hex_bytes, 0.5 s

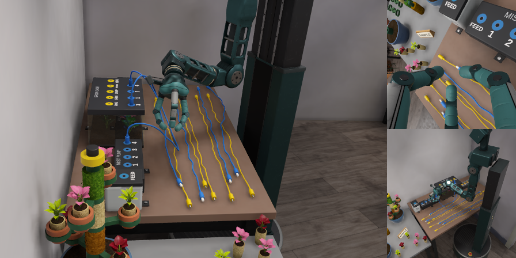R -20 570 1138, 1 76 -65, -12 64 76, 29, tips 0 -23 153, 20 11 152, -20 11 153. Base. Camera 1529, 4 45 89, 100 -8 0

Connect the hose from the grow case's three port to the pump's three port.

6FAB0FBC0B126A5773CEC8008008008008008008107FA800800800800
